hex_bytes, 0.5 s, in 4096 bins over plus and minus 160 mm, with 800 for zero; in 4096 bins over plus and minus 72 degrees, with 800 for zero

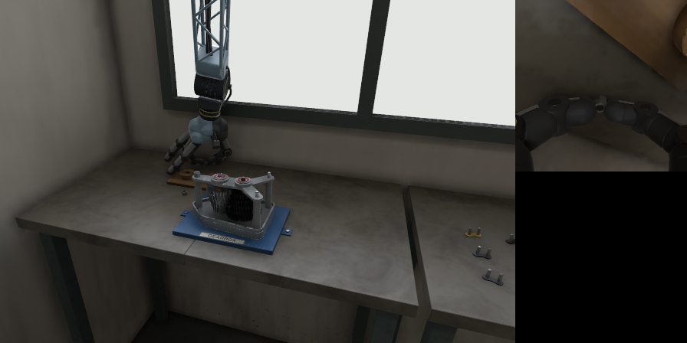R -161 452 1006, -15 96 24, -95 -7 -31, 6, tips 0 -16 158, 30 111 168, 0 13 160, -30 114 165. Camera 463, 0 43 90, 100 -1 0

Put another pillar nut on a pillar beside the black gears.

7FA7FE62C8187F9861FFF8008167FE8007DD81280080080080076A84A
